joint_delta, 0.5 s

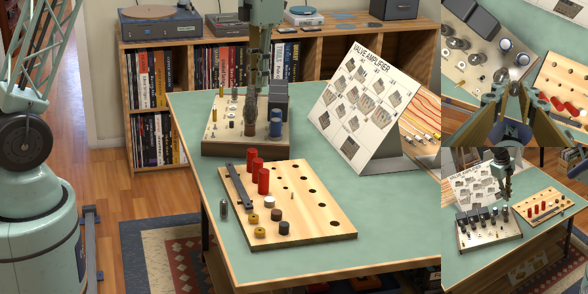R joints -20 22 104 -1 54 7, 678 228 246, 0 -2 -100, 23 -97 2, 19. Torso joints 32. Camera 233 -1270 809, 19 87 -45, 98 -22 0

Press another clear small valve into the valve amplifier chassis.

R408534445513518583481
